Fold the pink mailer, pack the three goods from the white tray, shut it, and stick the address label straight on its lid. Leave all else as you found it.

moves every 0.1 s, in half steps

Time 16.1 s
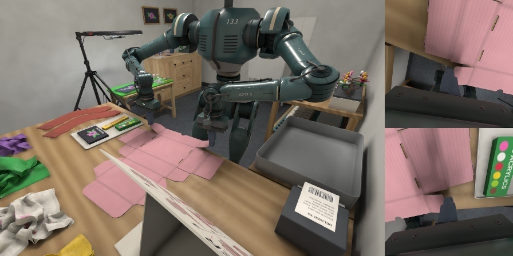C531 R445608439499600501415499553000e413542506 L515609394502600498416503554000e585542372

R503484497 L497482503
R479514512 L521514488
R476536516 L524536484
R489546509 L513546492
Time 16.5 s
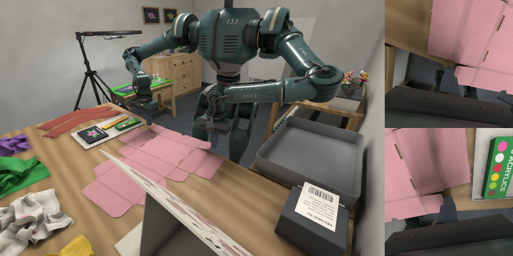C531 R442611440500600500415500553000e413541508 L517612393501600499416501554000e588542372

R500538500 L497538501
R511520493 L489520507e485506501
R513490492 L487490507e487494496
R508468494 L490468505e492486493
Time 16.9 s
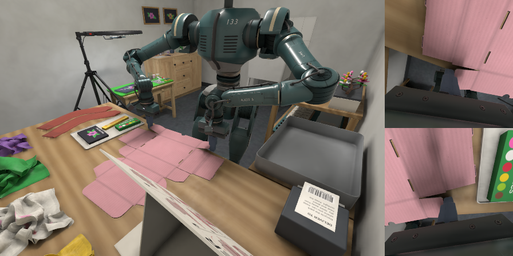C531 R444614439500600500415500553000e414544507 L516615393501600499416501554000e587543373

R511460491 L487460508
R516462488 L482462511
R526466483 L474466515
R534472479 L466472521
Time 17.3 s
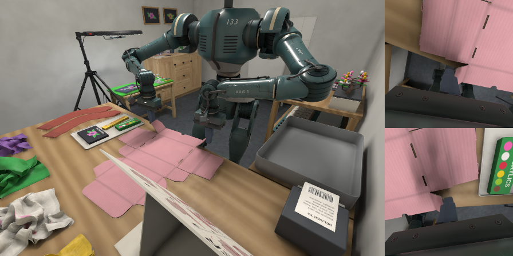C531 R448606436500600500415500553000e414542504 L511607396501600499416501554000e583541372

R542488473e505506458 L458486527
R548502469 L453502529
R545512470 L456514528
R539520477 L461520523
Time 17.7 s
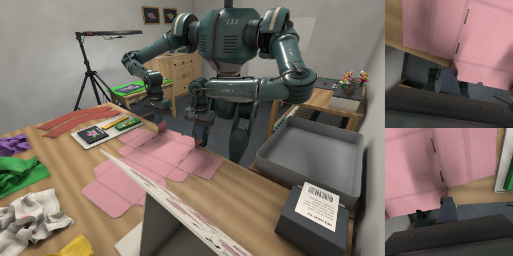C531 R458607430500600500415500553000e416545494 L502608402501600499416501554000e572543373

R531528482 L469526519
R526534485 L476534516
R516536490 L484536510
R508532494 L492534504
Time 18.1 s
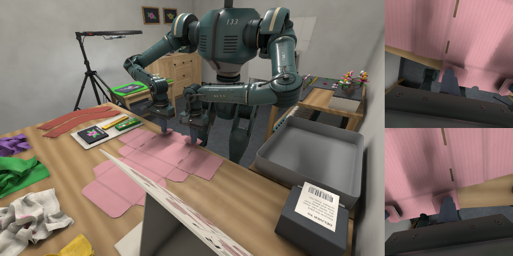C531 R463614428500600500415500553000e419550489 L497614405501600499416501554000e566547376

R508522496500504500500 L501522496500504500500
R514510494500508500500 L509510486500508500500
R526508489501512498500 L517510474500512500500e520490490
R536508486501516498500 L522510465500514500500e525486487
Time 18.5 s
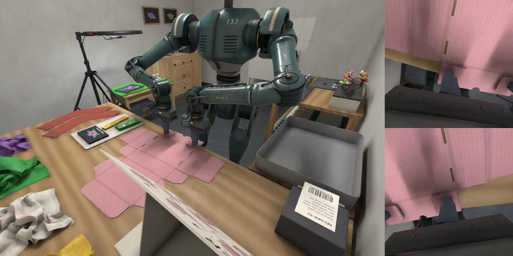C531 R466615426500600500419500559000e421552487 L498615402499600499420500560000e568547376

R541508484500518500500 L525510462501516498500
R541508484501516498500 L523510461501516498500
R531508487501512498500 L518510470498514499500
R524508491501508498500 L513510479498508499500
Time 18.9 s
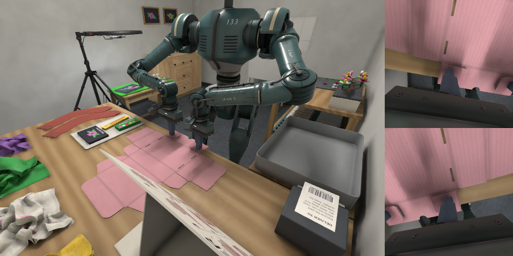C531 R473615423499600500426500567000e425556481 L502615396500600499427500568000e573544373

R514508496501504498500 L508510488501504498500
hold
hold
R504484499 L504486495
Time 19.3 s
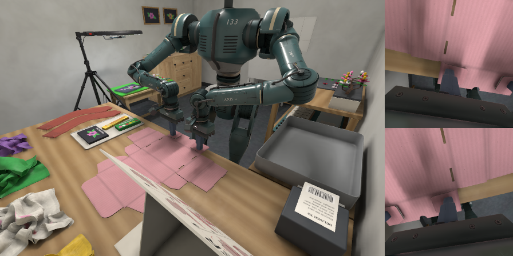C531 R474615423500600500427500568000e426556481 L503615395500600500428500569000e574544373

R504458499e489480494 L504460493
R492428498e481466494 L500428487498500499500
R478416497e478462497 L498416480
R447438489e475464511 L491438449
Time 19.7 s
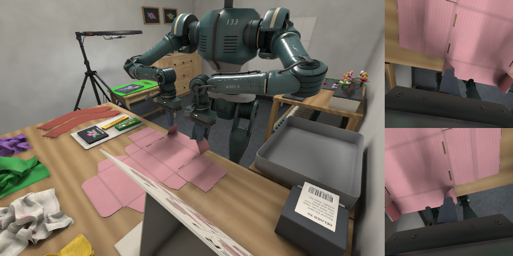C531 R471600422500600500427501568000e423550479 L503600391500600499428501569000e575537371

R416468480e474466523 L485468415500500500500
R399490474 L482490398
R395502475 L482504391
R394510477 L483512390
